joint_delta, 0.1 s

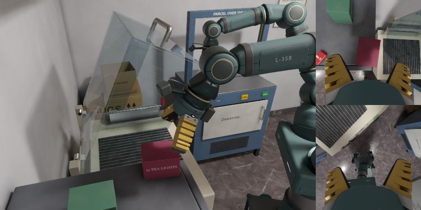R joints -8 22 3 88 -22 75 17, 551 -180 1236, 0 0 -100, 0 -100 0, 87. L joints 1 15 -17 78 -19 52 8, 602 449 1307, 46 19 -87, 39 -92 0, 87. Torso joints 176. Camera 516 889 1642, 23 -84 -49, -97 -25 -1

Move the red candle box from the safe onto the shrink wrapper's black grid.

L508513500500506486496500
